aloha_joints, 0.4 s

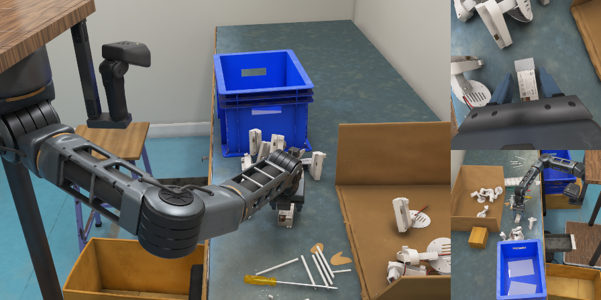R joints 35 82 -103 100 -85 47 -27, 831 239 121, 2 57 -82, 100 -5 0, 54. Torso joints 239. Camera 867 -854 881, -15 87 -48, 99 14 -5
[0.607, 1.425, -1.791, 1.745, -1.482, 0.824, -0.480, 0.57, 0.239]

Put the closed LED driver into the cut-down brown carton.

[0.746, 1.235, -1.733, 1.730, -1.359, 0.746, -0.770, 0.57, 0.239]
